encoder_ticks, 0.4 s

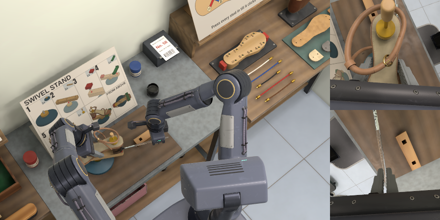R joints 14 39 24 111 -51 48 -19, 426 -177 932, -1 -1 -100, 91 -42 -1, 5. L joints -12 61 -5 73 16 60 65, 529 12 927, -22 -45 -87, -90 44 0, 53. Torso joints 588. Base. Camera -161 325 2590, 35 -32 -88, -62 -78 4
2210,2493,2323,3314,1469,2594,1829,5,1916,2740,1987,2873,2228,2725,2788,53,588,0,0,2048

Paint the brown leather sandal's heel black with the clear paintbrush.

2267,2573,2383,3152,1447,2680,1463,0,1917,2742,1989,2870,2226,2729,2782,33,589,0,0,2048
